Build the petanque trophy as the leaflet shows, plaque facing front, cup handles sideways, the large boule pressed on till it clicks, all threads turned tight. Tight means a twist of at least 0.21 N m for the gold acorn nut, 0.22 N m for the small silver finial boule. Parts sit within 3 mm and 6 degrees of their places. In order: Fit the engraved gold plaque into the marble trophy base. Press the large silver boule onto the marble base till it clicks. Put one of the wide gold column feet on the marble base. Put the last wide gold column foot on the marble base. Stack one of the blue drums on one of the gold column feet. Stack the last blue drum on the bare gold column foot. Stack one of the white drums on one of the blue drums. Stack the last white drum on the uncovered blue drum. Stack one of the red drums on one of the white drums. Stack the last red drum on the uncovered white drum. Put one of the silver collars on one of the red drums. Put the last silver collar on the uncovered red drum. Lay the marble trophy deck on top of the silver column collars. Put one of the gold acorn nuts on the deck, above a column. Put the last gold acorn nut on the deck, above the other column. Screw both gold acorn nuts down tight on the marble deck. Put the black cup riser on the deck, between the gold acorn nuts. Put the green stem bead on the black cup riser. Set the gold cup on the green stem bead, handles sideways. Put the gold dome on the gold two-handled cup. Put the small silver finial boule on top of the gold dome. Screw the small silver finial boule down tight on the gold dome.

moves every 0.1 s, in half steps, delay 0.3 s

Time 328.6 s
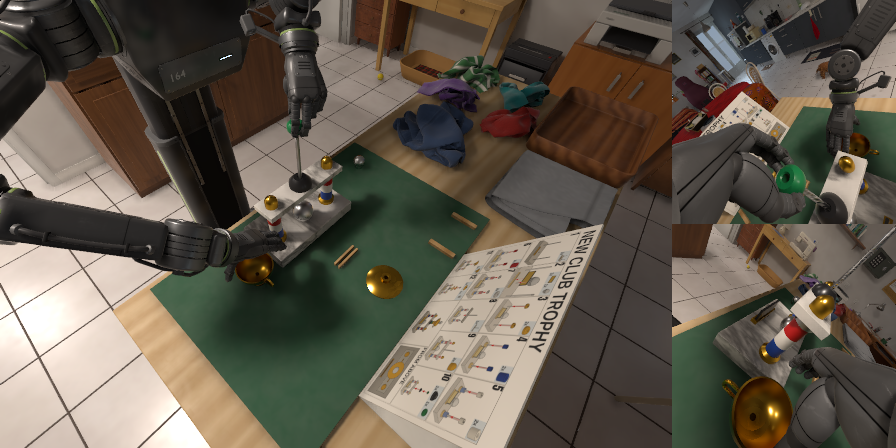C553 R459640336500600500566500575080t513479598i518599598m503600600r489600596l476597579e382559313 L483585374489599497468500595026t513481604i520443605m505443605r491464547l482465542e524523458

Lt499487497i499507498m501507497r500499500
hold
hold
L501514504499500504500
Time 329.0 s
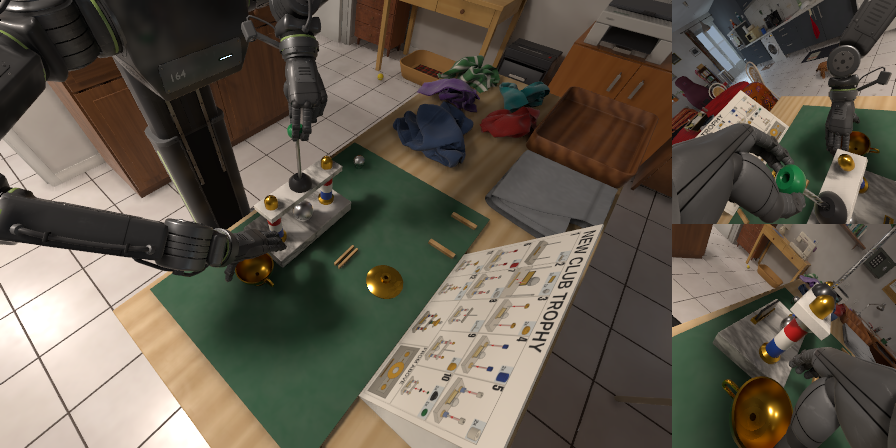C553 R459640336500600500566500575080t513479598i518599598m503600600r489600596l476597579e382559313 L483587374489599497468500595026t513481604i520443605m505443605r491464547l482465542e525524457

L501530504497500508500
L503550504493500519500
L503566504492500525500e525564519
L503576504491500523500t502487497m500506498e524570515
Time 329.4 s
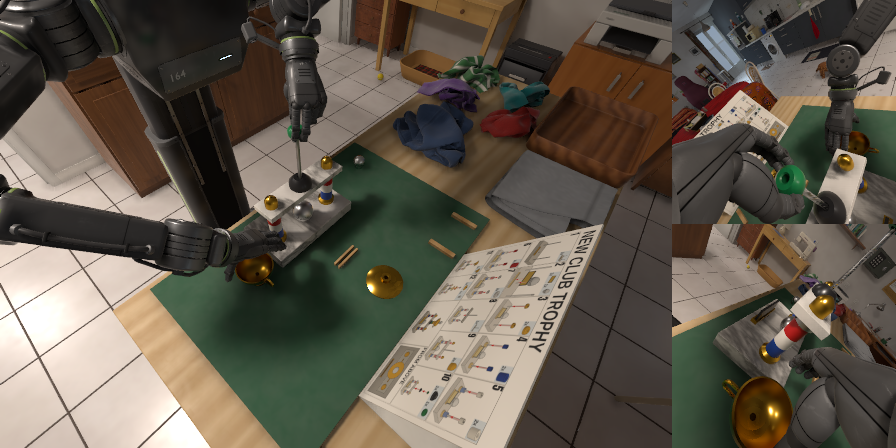C553 R459640336500600500566500575080t513479598i518599598m503600600r489600596l476597579e382559313 L482588374488599496469500595026t511482604i520443605m506443605r492464547l482465542e525524457

L503582504494500517500e519570503
L501584504e516568496
L499582504e510564488
L499570504e509554493
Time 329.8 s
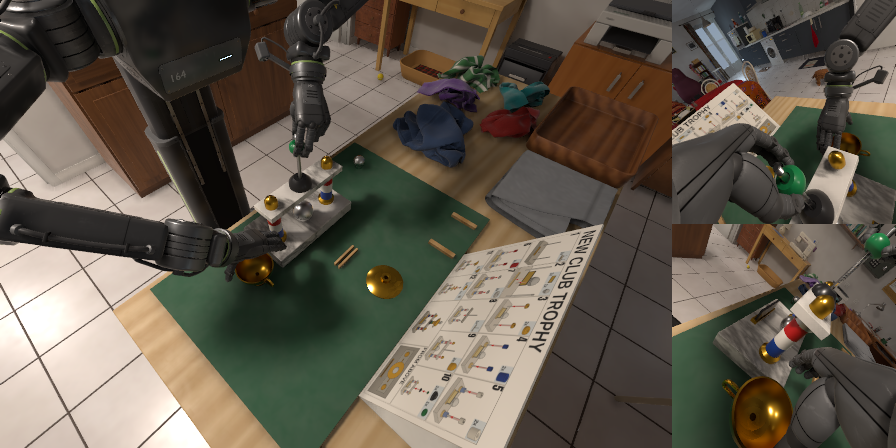C553 R459640336500600500566500575080t513479598i518599598m503600600r489600596l476597579e382559313 L483598374477597492469500595026t512482604i520443605m506443605r492464547l482465542e528533459

L499554504e505542491
L499534504e503526495
Le502514498
hold
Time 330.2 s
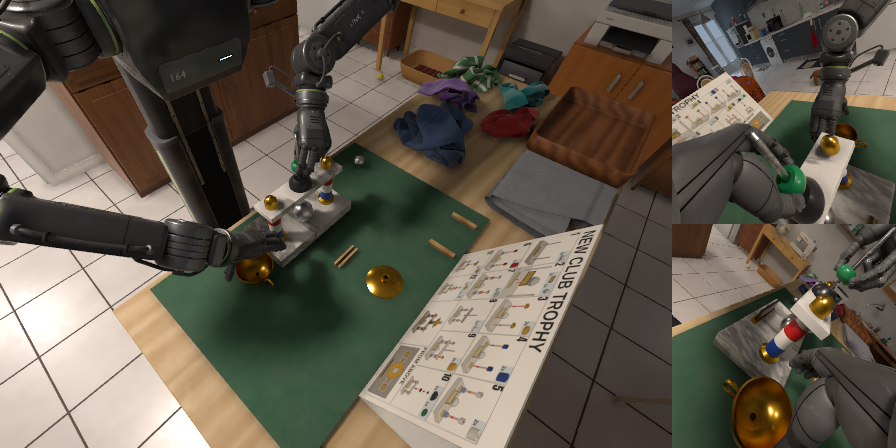C553 R459640336500600500566500575080t513479598i518599598m503600600r489600596l476597579e382559313 L483610374474596492469500595026t512482604i520443605m506443605r492464547l482465542e530543458

hold
hold
R498516502t500503501i500496502m500496502r500497502l500497502 Lt502490498i499505499m499505499
R498534500t500505503i500494504m500494504r500494503l500495504 Lt501497500i500502500m500502500
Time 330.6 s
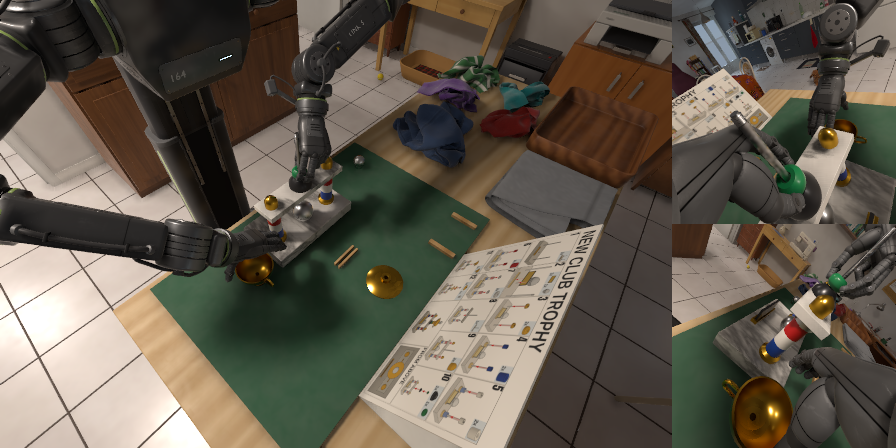C553 R459640336500600500566500575080t513479598i518599598m503600600r489600596l476597579e382559313 L483613374474596492469500595026t512482604i520443605m506443605r492464547l482465542e530546457

R496546501m500494503r500494503 Lt500501500i500499500m500499500
R496548501i500494503m500494503r500495503l500495504 Lt500501500i500499500
R496538501i500493503m500494502r500496503l500496503 Lt500502500i500498500m500498500
R498526502500498500500t500502501i500494503m500495502r500496502l500494504 Lt500502500i500498500m500498500
Rt500506503m500496501r500495501l500495503 Lt500505500i500494500m500494500r500501501l500501501
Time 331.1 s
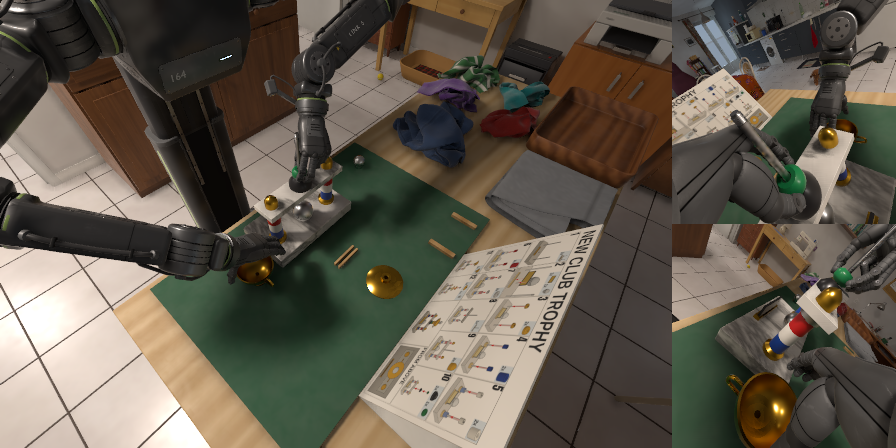C553 R459644335500600500566500575080t513483600i518595602m503595603r489595599l476593582e383561313 L483613374474596492469500595028t513482604i520442606m506442605r492464547l482465542e531546457

Ri500501500m500496501r500495501 Lt500506500i500492500m500492500r500500503
R498502502500500500500t500503501m500495500r500495501l500497502 Lr500501504l500501503
Rt500501500m500495500r500494500
Rm500495500l500497502 Lr500502504l501501505
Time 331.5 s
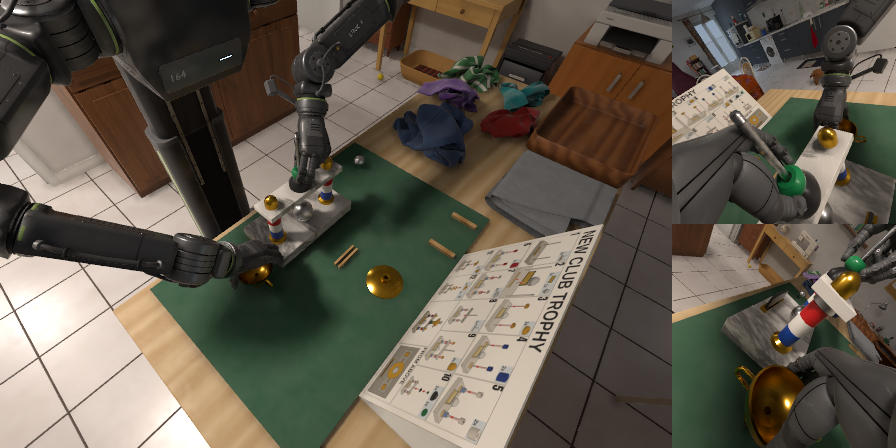C553 R459649335500600500566500575080t512486602i518588605m503589605r490590602l476586587e384564314 L483613374474596492469500595034t512485604i520438606m506438605r492464547l482465543e531546457

Rm500495500r500496500l500496502 Lr500501504
Rm500495500r500495500l500496502 Lr500501503l500500502
Rm500495500r500495500 Lr500500502l500500502
Rm500495500r500495500l501496502
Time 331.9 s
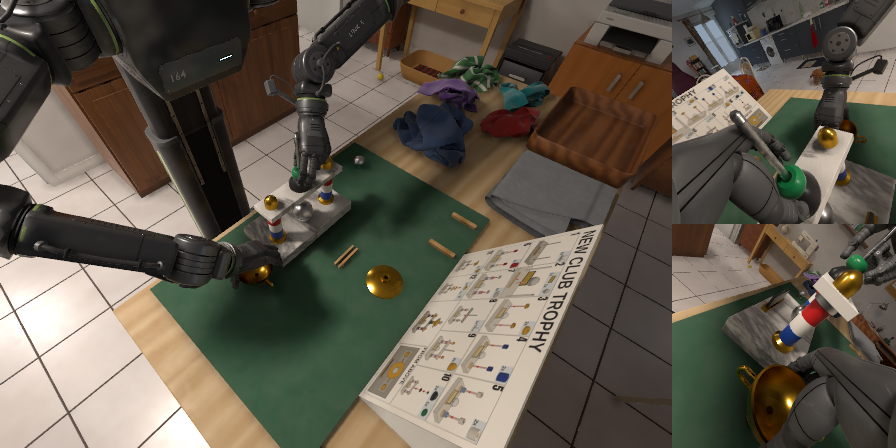C553 R459650335500600500566500575080t513487602i518590604m503583605r490583602l476583589e384565314 L483613374474596492469500595045t512490604i520432606m506432605r492465552l482467546e531546457

Rm500495500r500495500l501496501
Rt500504501i500497501m500499500r500501500l500501500
Rt500511503i500494502m500499500
Rt500517504i500491503m500497500
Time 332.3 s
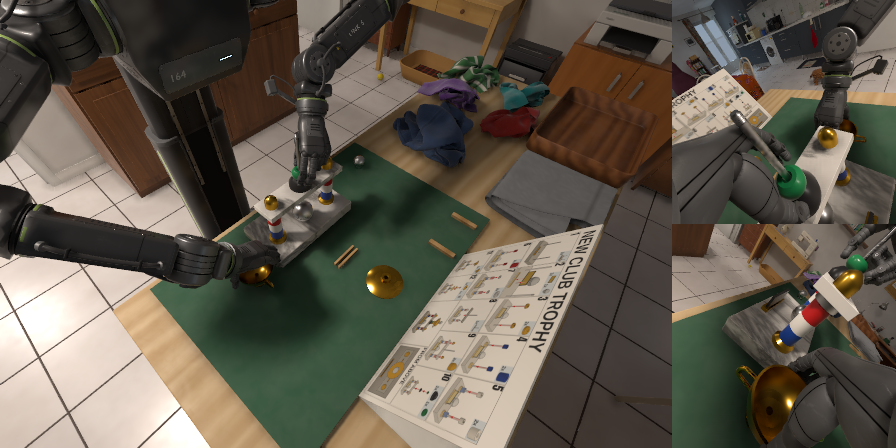C553 R459650335500600500566500575080t513487602i518590604m504577605r490577602l477578591e384565314 L483613374474596492469500595045t512490604i520432606m506432605r492466555l482467550e531546457

R500498502t500516503m500495499
R500498502t500520504i499488502m500490499r500498500l500499501
Ri499488502m500489499r500495500l500496501
hold
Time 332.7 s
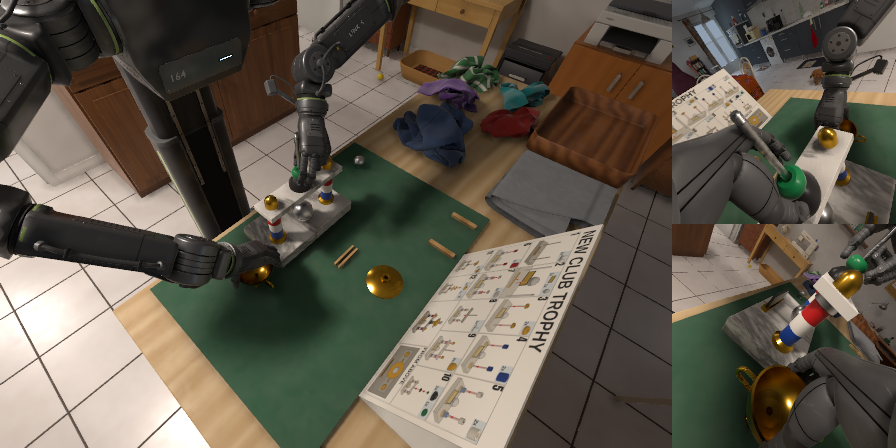C553 R459650335500600500566500575079t512490603i518587605m503577605r490578602l476579590e384565314 L483613374474596492469500595045t512490604i520432606m506432605r492466555l482467550e531546457

Rt500519504i500493501
hold
Ri500495501
hold
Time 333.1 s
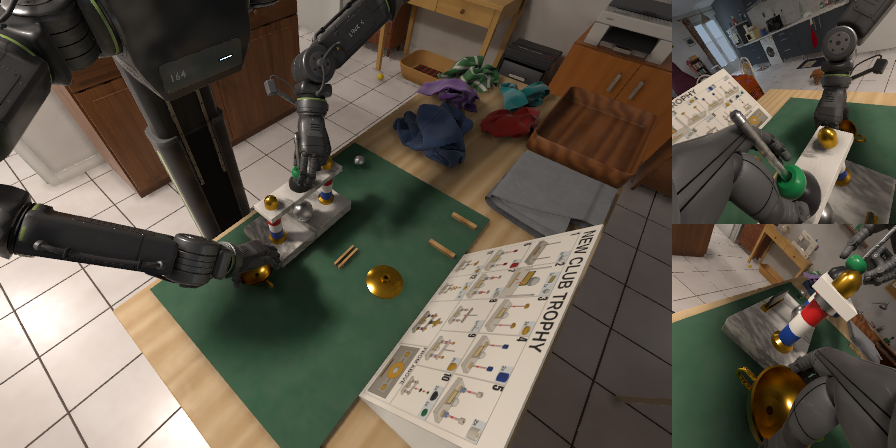C553 R459649335500600500566500575076t512490603i518582606m503576605r489575602l477572592e384564314 L483613374474596492469500595045t512490604i520432606m506432605r492466555l482467550e531546457

R498498502 L500496502
R498478502502508500500 L500480502
R500452500502518500500 L502462502
R500422500500530500500e467444497 L517462504
R502400498500540500500e457436498 L537474505
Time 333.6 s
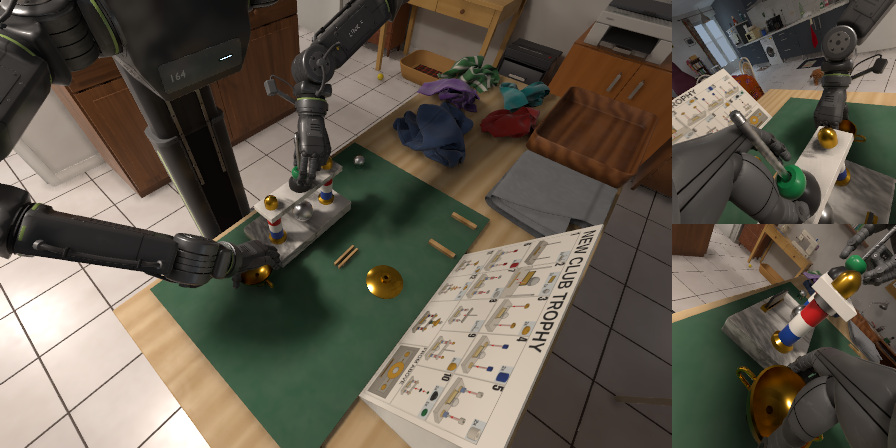C553 R459649335500600500566500575078t513489603i518583606m503576605r489575602l477572593e384564314 L483613374474596492469500595045t512490604i520432606m506432605r492466555l482467550e531546457

R502388500500548500500e452440503 L571496500e501482532
R506382501502552500500e446450506 L598518490e502494528
R508380503500552500500e449458507 L613540468499496496500e500504498
R511378505500554500500e455458508 L614554449503492492500
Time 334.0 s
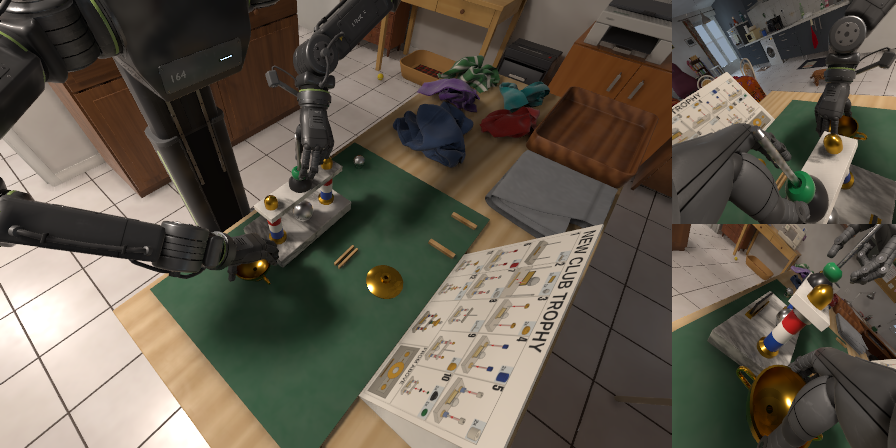C553 R459640335500600500575500566077t513490603i518583605m503577605r489575602l477572593e380558313 L485608374474596492469500595045t512490604i520432606m506432605r492466555l482467550e530543460

R511380508500554500500e467456509 L603566429504486487500
R514382512502554500500t498520504i499495501l500502499e481452509 L591572414506484483500
R517384520502554500500 L580578406507482481500
R520382527502554500500 L570580399507480479500
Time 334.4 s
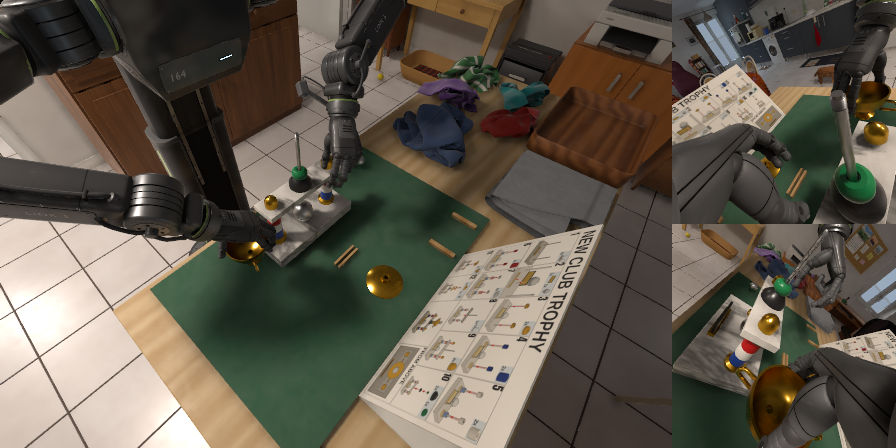C553 R460622335500600500590500543077t513490603i518583605m503577605r489575602l477573592e372550314 L500613371475596492467499595045t512490604i520432606m506432605r492466555l482467550e530542461

R525384537500554500500 L566584398507480479500
R529388544500554498500 L562586398507480479500
R534396554500554500500 L563588404507480481500
R537402563500554500500 L562586412505480481500
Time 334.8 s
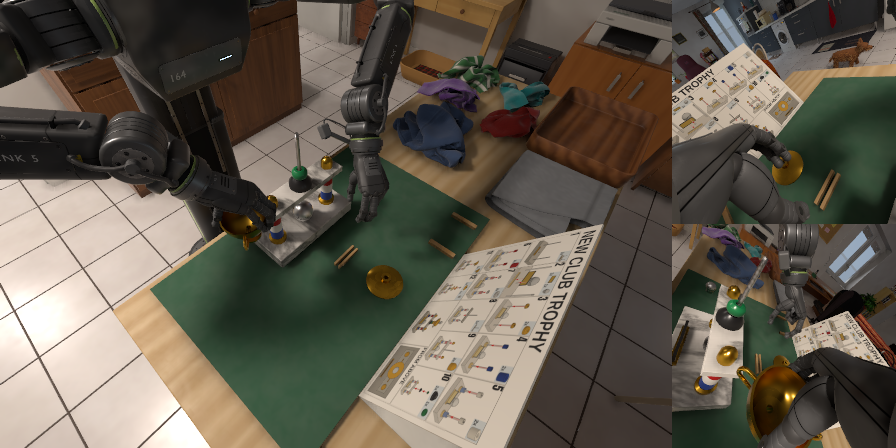C553 R462604337500600500599500516078t513489603i517583605m503577605r489575602l478572593e369543316 L514625357484598495460498591045t512490604i520432606m506432605r492466555l482467550e528548447

R541412573500554500500e591418517 L557576429506484483500
R544422581500554498500e601408528 L547564449504486485500e444576435
R547436590500554498500e615400542 L532540469
R550448598500552498500e625402557 L516522486
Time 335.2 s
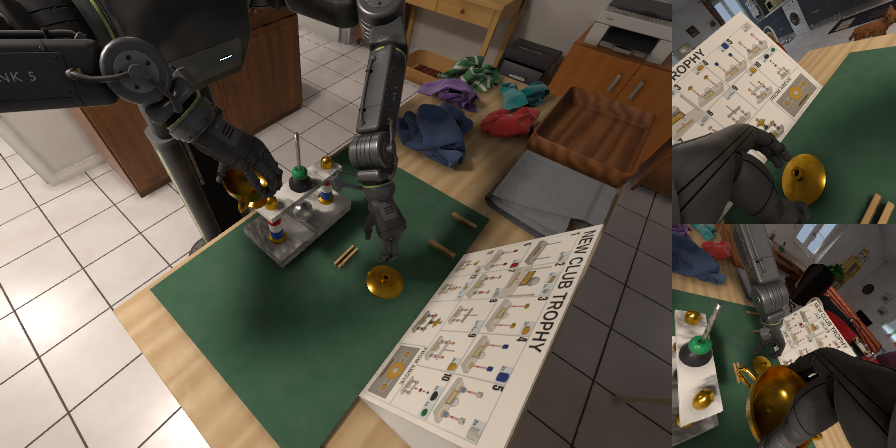C553 R467587344500600500599500487078t512489603i517583605m503577605r489575602l478572593e376534317 L525638342493600498450498587045t512490604i520432606m506432605r492466555l482467550e521558430

R551462604500552500500t498519504i500495501m501488499e630398578
R551478602500550500500e625396599
R543492591500544500500e610406608 L498500502
R535504574500536498500e587426601
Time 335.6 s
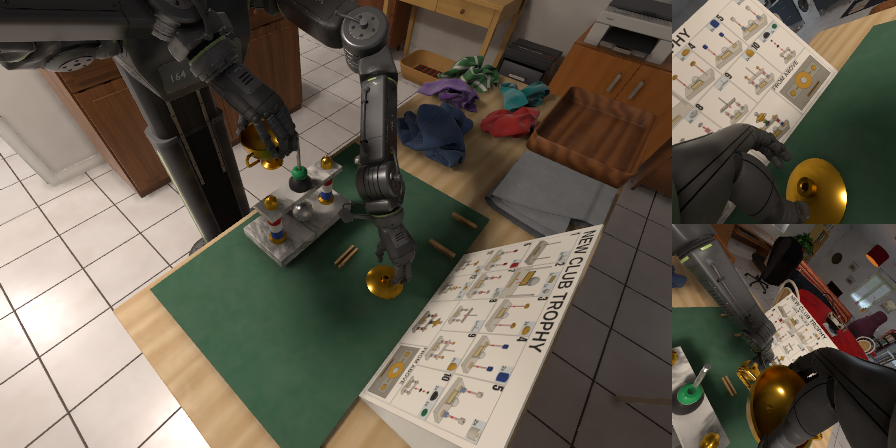C553 R474577356500600500591500459078t512489603i517583605m503577605r489575602l478572592e392519322 L532646335499600501445499584045t512490604i520432606m506432605r492466555l482467550e514567422

R521506550500524498500e557454571 L496498503500500498500
R510506527
hold
hold
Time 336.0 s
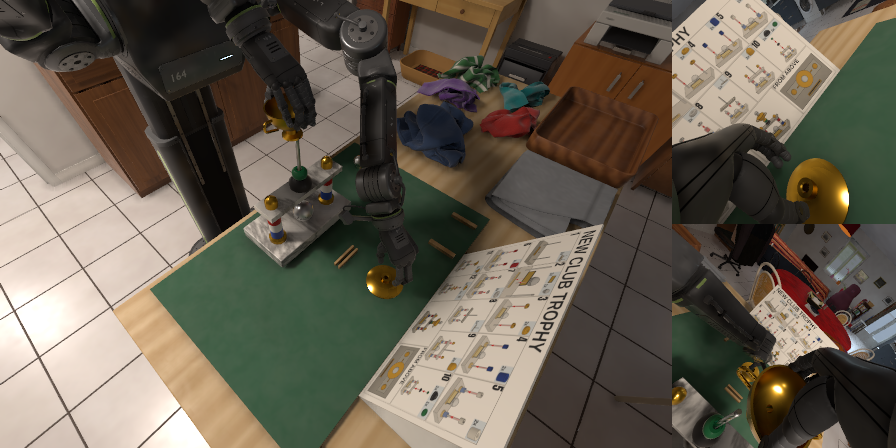C553 R482574371500600500579500438078t512490603i517583605m503577606r489576602l477572592e410504337 L532647335499600500445500584045t512490604i520432606m506432605r492466555l482467550e514568421

hold
hold
hold
hold
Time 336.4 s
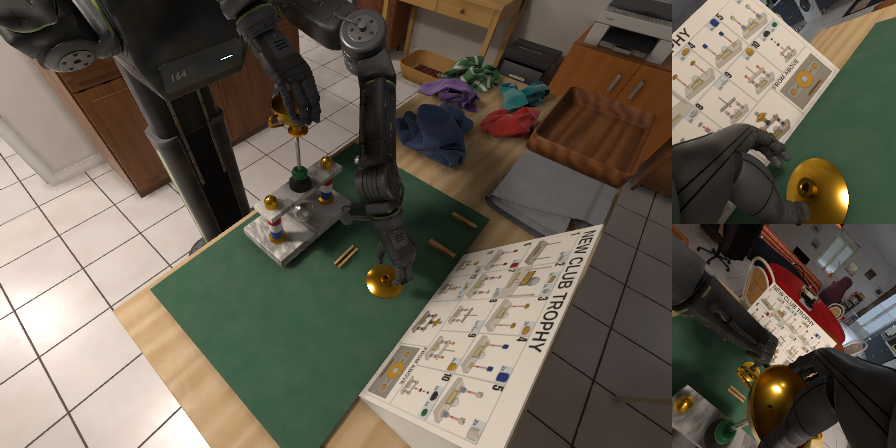C553 R483575374500600500575500434078t512490603i517583605m503577606r489576602l477573592e414501342 L532647335500600500445500584045t512490604i520432606m506432605r492466555l482467550e514568421

R498498502500502500500
hold
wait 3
R497500505503496504500
R497502507505494509500t499518504
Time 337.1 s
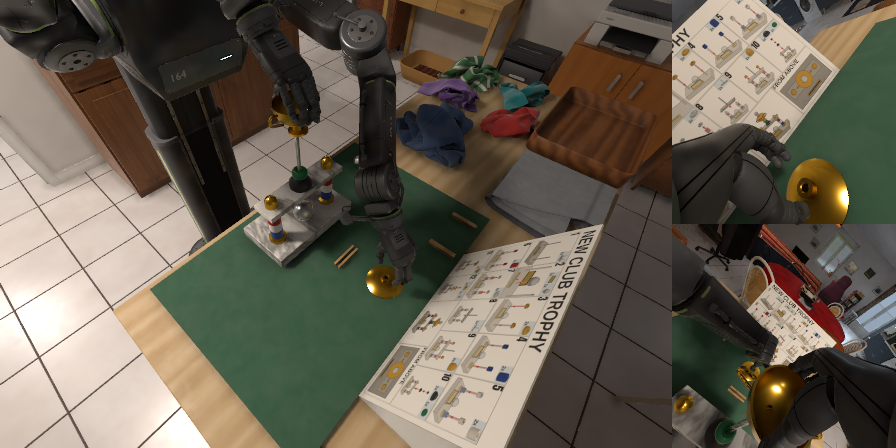C553 R483575374500600500574500433078t512490603i517583605m503577606r489576602l477573592e414501343 L532647335500600500445500584045t512490604i520432606m506432605r492466555l482467550e514568421

R495504507506492511500
R497508507506492511500
R497510505
R499512504
R498512502
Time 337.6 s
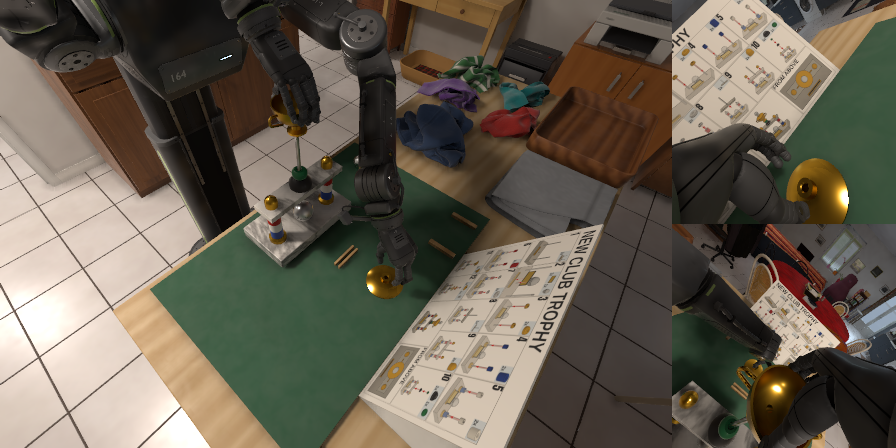C553 R483576374497600502576504435078t512489603i517583605m503577606r489576602l477573592e414502342 L532647335500600500445500584045t512490604i520432606m506432605r492466555l482467550e514568421

R498512502
hold
R496506503
hold
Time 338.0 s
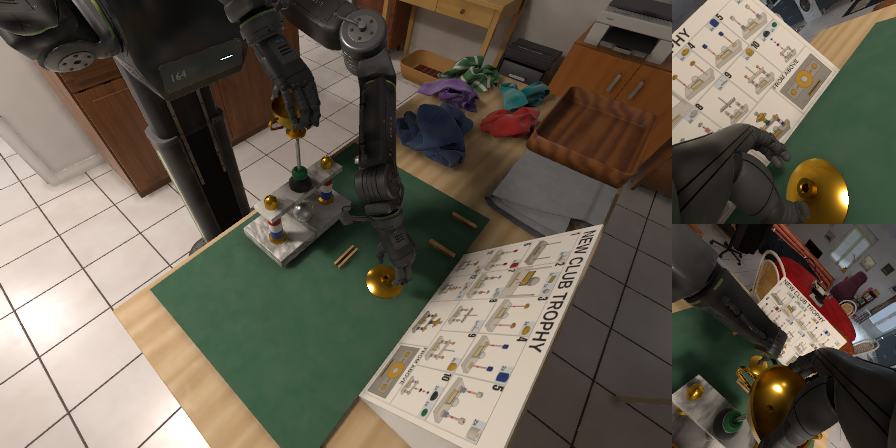C553 R483578375493600503577507437078t512489603i517583605m503577606r489576602l477573592e415503341 L532647335500600500445500584045t512490604i520432606m506432605r492466555l482467550e514568421

hold
hold
R498514502t500517504i499496501r500498501
R498532502
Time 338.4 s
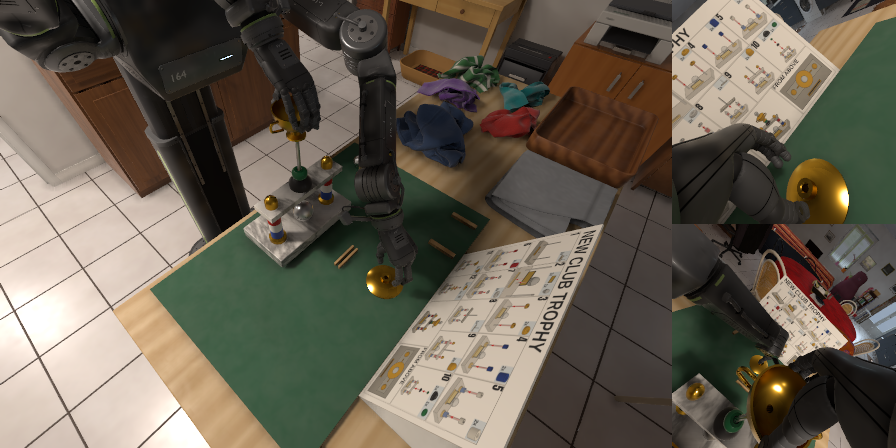C553 R483579375493600503577507437078t512490603i517583605m503577605r489576602l477573592e415503341 L532647335500600500445500584045t512490604i520432606m506432605r492466555l482467550e514568421

R498556502
R498572502i500495501r501499500e536528497
R498580502e542532498
R498580502e542534498
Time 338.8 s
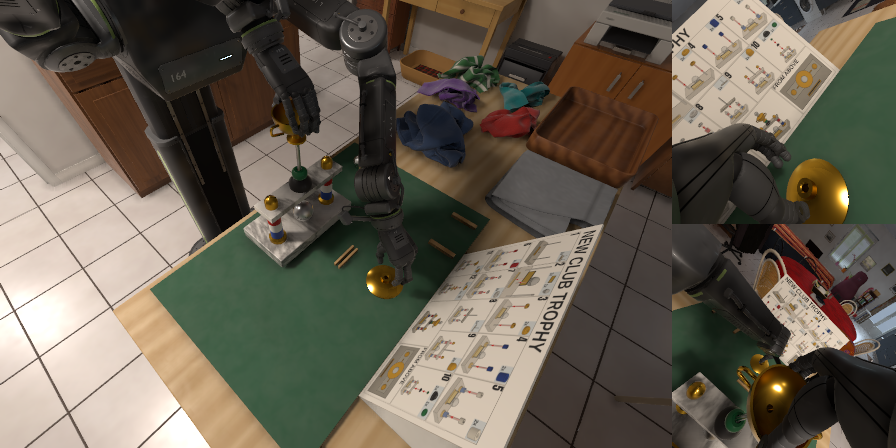C553 R483582375494600503577507437078t513490603i517584605m503577606r489576603l477573592e416504341 L532647335500600500445500584045t512490604i520432606m506432605r492466555l482467550e514568421

R498570502e536534497
R496554503
R496534503
hold
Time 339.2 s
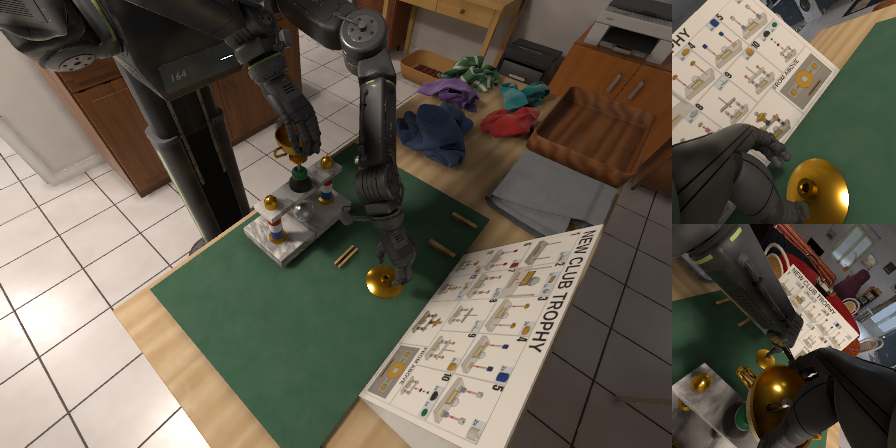C553 R483594375493600503577507437078t513490603i518584605m503577606r490576603l477573592e422508341 L532647335500600500445500584045t512490604i520432606m506432605r492466555l482467550e514568421

hold
hold
hold
Rt499512503i500497501m500491500r500499500 L497512505t500497500i500503500m499503500
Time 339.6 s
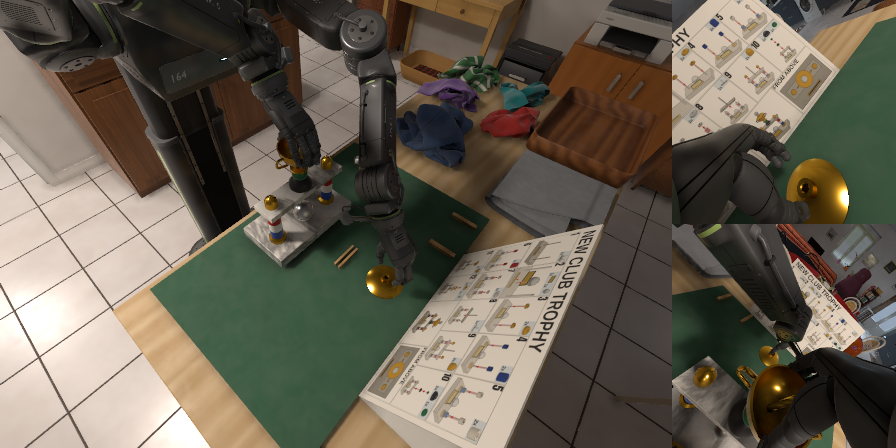C553 R483599375493600503577507437078t513490603i518584605m503577606r490576603l477573592e426512340 L532647335500600500445500584045t512490604i520432606m506432605r492466555l482467550e514568421

Rt500504501i500499500m500497500l500501500 L497528505t500495500i500505500m499505500
Rt500499500i500501500m500501500r500501500 L497538505t500495500i500505500
Rt500498499 L497540505t500495500i500506500m500505500
Rt500498499i500502500m500502500r500502500l500502499 L497532505t500496500i500506500m500505500
Rt500498499i500502500m500502500r500503500l500503499 L499522504t500496500i500506500m500505500e490532501
